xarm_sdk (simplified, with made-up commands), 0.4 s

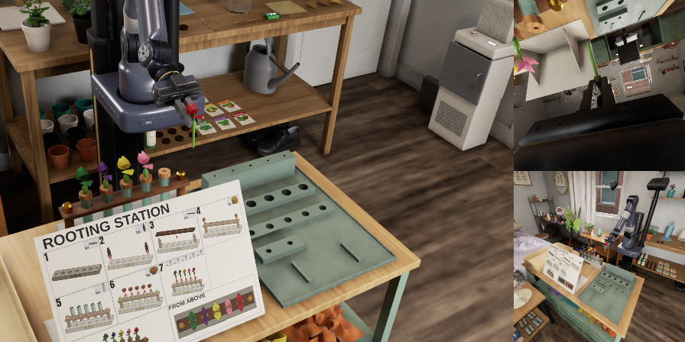R 531 -70 253, 93 2 -37, -2 100 0, 12. Base. Camera 1667 -667 1019, -67 47 -58, 52 85 8
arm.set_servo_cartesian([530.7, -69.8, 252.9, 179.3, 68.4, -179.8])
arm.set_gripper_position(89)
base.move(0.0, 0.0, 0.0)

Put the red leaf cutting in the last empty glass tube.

arm.set_servo_cartesian([531.4, -137.6, 234.3, 179.5, 68.4, -179.7])
arm.set_gripper_position(0)
